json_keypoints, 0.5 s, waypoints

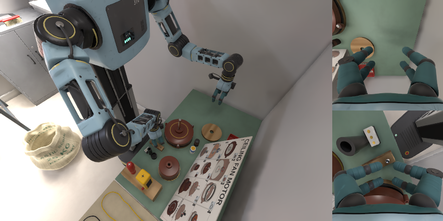R 238 -135 808, 0 0 -100, -80 60 0, 18, tips 19 -17 109, 19 17 109, -19 16 109, -19 -17 109. L 485 189 952, 0 0 -100, 18 98 0, 60, tips 18 38 131, 19 -39 131, -19 -38 131, -19 38 131. Base. Camera 475 -452 1583, -28 54 -79, 90 43 -2
{"right": {"points": [237.9, -134.6, 927.9, 252.7, -146.4, 807.9, 222.6, -123.6, 807.9], "thumb": [18.6, -16.7, 108.8], "index": [18.6, 17.4, 109.1], "middle": [-18.6, 16.4, 108.7], "ring": [-18.6, -16.5, 108.6]}, "left": {"points": [484.4, 188.2, 1072.1, 492.0, 228.1, 952.2, 477.5, 149.0, 951.9], "thumb": [18.5, 38.1, 131.4], "index": [18.6, -38.5, 131.1], "middle": [-18.6, -38.0, 131.0], "ring": [-18.6, 37.6, 131.1]}, "base": [0.0, 0.0, 0.000]}

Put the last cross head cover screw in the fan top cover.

{"right": {"points": [237.4, -133.9, 915.3, 252.6, -145.8, 795.3, 222.2, -122.7, 795.2], "index": [18.6, 17.2, 108.8], "middle": [-18.6, 16.5, 108.6], "ring": [-18.6, -16.6, 108.5]}, "left": {"points": [484.6, 188.2, 1071.9, 492.1, 227.9, 952.1, 477.7, 149.2, 951.8], "thumb": [18.5, 37.9, 131.4], "index": [18.6, -38.2, 131.1], "middle": [-18.6, -37.2, 131.0], "ring": [-18.6, 37.1, 130.6]}, "base": [0.0, 0.1, 0.000]}
